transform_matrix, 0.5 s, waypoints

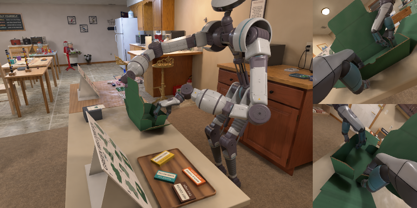R 772 -93 40, 4 1 -100, 7 100 1, 0, tips 22 49 152, 29 65 153, 6 67 154. L 651 77 28, 36 2 -93, -93 -4 -36, 29, tips 22 -34 151, 27 -84 154, 6 -82 154. Base. Camera 1126 1207 586, -35 -87 -35, -93 38 -2
right matrix: -0.997 0.068 0.044 0.772 0.068 0.998 0.007 -0.093 -0.044 0.010 -0.999 0.040; gripper: 0.000; thumb: 0.022 0.049 0.152; index: 0.029 0.065 0.153; middle: 0.006 0.067 0.154
left matrix: 0.043 -0.932 0.360 0.651 -0.999 -0.039 0.018 0.077 -0.003 -0.361 -0.933 0.028; gripper: 0.029; thumb: 0.022 -0.034 0.151; index: 0.027 -0.084 0.154; middle: 0.006 -0.082 0.154
base: 0.000 0.000 0.000

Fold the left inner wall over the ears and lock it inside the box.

right matrix: -0.997 0.069 0.036 0.772 0.069 0.998 0.002 -0.094 -0.036 0.004 -0.999 0.032; thumb: 0.024 0.074 0.141; index: 0.029 0.049 0.146; middle: 0.007 0.056 0.149
left matrix: -0.135 -0.931 0.340 0.624 -0.991 0.127 -0.046 0.103 -0.001 -0.343 -0.939 0.109; gripper: 0.045; thumb: 0.021 -0.025 0.153; index: 0.030 -0.090 0.154; middle: 0.006 -0.090 0.154
